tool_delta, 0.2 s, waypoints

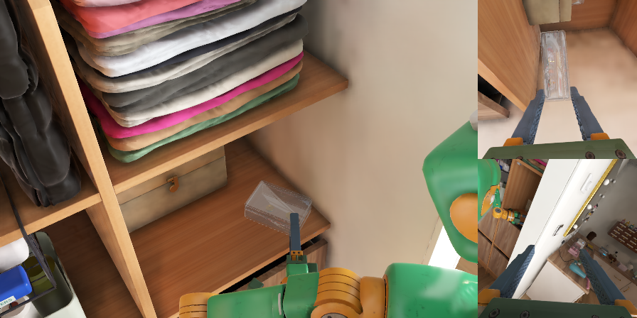R 612 598 452, -80 18 58, 47 -40 78, 80. L 74 817 642, 4 0 100, 1 -100 0, 44. Camera 1891, -4 69 72, 100 5 0

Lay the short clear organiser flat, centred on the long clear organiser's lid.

R500500500 L514517507499519501496
